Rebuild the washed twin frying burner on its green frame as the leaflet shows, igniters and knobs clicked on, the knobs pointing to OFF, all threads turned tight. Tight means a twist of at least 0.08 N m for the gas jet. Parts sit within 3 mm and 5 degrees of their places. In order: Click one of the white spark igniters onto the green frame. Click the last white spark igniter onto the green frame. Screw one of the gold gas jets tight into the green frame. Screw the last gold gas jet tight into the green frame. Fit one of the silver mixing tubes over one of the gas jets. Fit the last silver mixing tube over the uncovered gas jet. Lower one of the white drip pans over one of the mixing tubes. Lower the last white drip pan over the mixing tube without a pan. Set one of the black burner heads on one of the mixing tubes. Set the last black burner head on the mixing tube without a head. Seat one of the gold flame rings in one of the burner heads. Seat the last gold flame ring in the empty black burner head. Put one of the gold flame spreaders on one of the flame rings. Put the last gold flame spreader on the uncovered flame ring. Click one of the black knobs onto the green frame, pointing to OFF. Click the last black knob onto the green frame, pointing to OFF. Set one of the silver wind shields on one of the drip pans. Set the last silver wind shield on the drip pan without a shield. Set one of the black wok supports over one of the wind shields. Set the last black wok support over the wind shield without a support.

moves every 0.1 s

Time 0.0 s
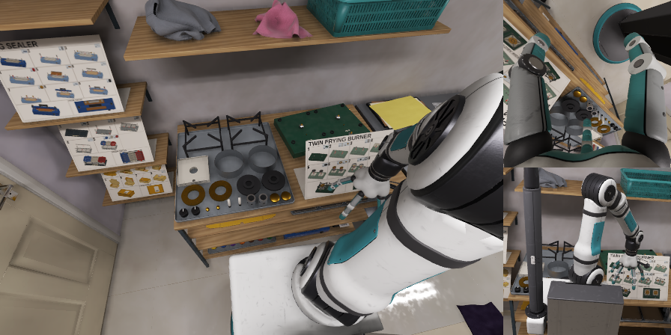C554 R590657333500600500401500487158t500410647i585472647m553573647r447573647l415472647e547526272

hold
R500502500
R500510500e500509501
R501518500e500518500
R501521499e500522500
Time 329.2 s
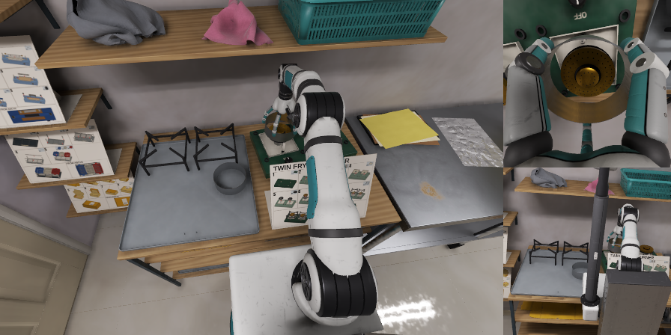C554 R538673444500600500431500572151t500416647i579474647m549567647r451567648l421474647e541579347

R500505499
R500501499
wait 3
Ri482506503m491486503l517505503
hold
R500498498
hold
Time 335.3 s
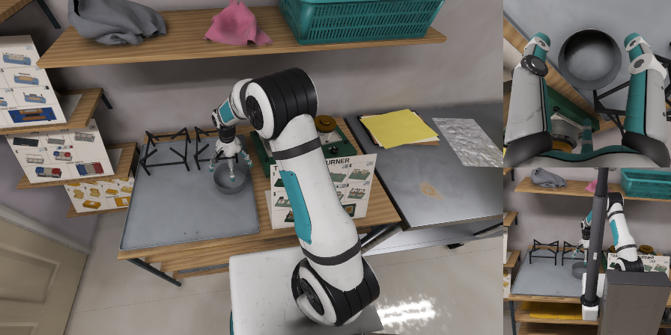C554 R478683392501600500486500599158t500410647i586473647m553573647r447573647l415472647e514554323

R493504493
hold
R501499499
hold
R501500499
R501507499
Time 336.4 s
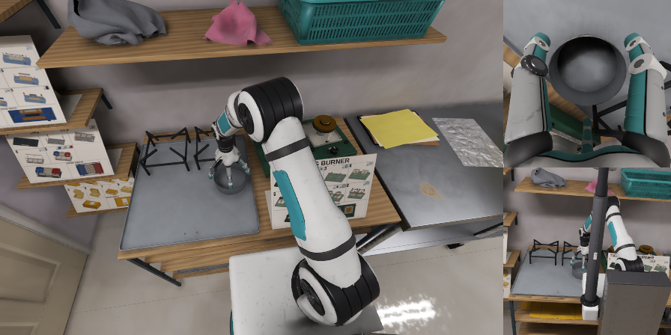C554 R476697392500600499487501599158t500410647i586473647m553573647r447573647l415472647e510562328

R501521499
R501516499
R501511499
R501508499t500502500i498500500m499499500r501499500l501501500
R501506499t500505500i495501500m497496500r503496500l504502500
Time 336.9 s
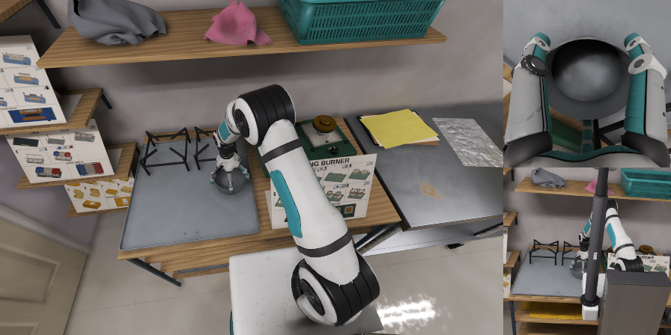C554 R476706392500600500487500599158t500410647i585473647m552573647r448573647l415472647e508567332

R502504499
Rt500503499i496501499m498496499l504501499
R501500499t500503499i496501499m498497499r501497499l503501499
Rt500498500i501500500m501500500r502497499l501500500
Rt500500501i497501501m499498501r500499500l502501501
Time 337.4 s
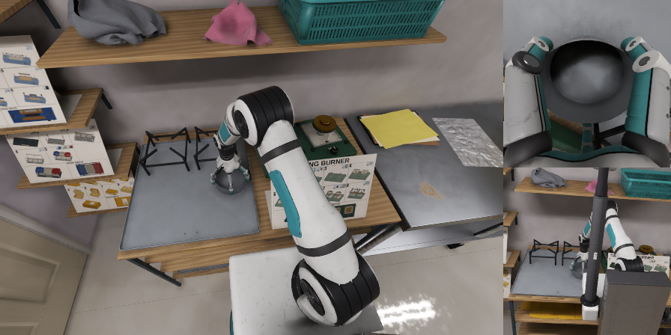C554 R476708392500600500487500599154t500414646i581473646m550569646r451568646l419474646e508568332

Rt500505502i490503503m494492503r504495503l509503503
Rt500511502i483506503m490486503r508489504l516505503
Rt500513503i480507504m488483504r511485505l519506504
Rr511485504
hold
hold
Rr510486503l518506503
hold
R502499500
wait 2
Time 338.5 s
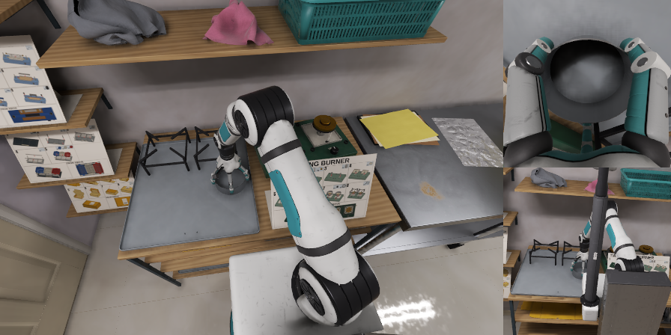C554 R476708392500600500487500599151t500416647i579474647m549567647r451567648l421474647e508568332

hold
R501492498
R502483497
R502474494
R502468491
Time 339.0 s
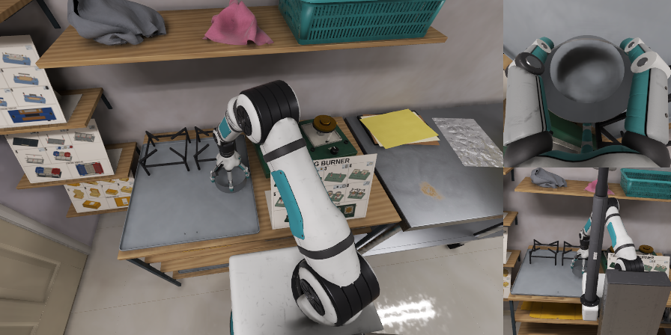C554 R477700390500600500487500599151t500416647i579474647m549567647r451567648l421474647e510563329

R504460490
R508453493500499500500
R515452506500496500500
R523455518500493500500
R530463526500492500500
